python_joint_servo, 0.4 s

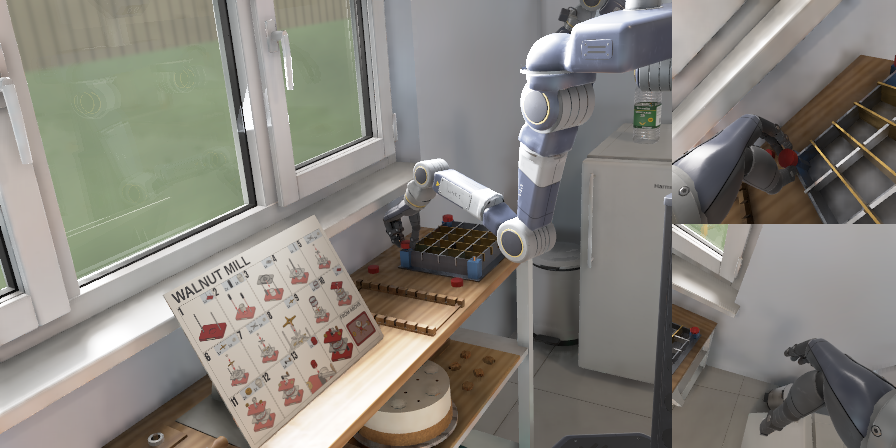R joints 74 84 -49 100 77 -96 18, 460 -374 422, 0 0 -100, 100 0 0, 96, tips 15 -12 123, 21 106 124, 4 106 125, -13 107 122, -28 104 102. L joints -12 20 5 84 -8 -67 13, 564 144 70, 0 -3 -100, -100 -8 0, 21, tips 15 -28 123, 24 -64 125, 6 -63 125, -10 -44 56, -22 -42 51. Torso joints 616. Base. Camera -590 1290 706, 74 -59 -33, -65 -75 -10
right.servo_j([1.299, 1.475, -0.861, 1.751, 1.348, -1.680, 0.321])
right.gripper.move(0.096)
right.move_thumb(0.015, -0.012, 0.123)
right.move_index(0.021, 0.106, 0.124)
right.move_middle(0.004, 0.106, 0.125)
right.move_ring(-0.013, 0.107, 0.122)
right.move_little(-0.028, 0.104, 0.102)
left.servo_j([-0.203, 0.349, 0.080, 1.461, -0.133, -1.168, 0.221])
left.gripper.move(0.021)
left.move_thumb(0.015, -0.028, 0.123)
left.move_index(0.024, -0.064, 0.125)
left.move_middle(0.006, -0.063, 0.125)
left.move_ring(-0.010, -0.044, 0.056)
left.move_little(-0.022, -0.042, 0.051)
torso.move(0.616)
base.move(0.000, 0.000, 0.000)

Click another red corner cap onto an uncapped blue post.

left.servo_j([-0.201, 0.360, 0.080, 1.479, -0.132, -1.196, 0.215])
left.gripper.move(0.006)
left.move_thumb(0.017, -0.044, 0.119)
left.move_index(0.023, -0.055, 0.122)
left.move_middle(0.006, -0.056, 0.121)
left.move_ring(-0.010, -0.044, 0.055)
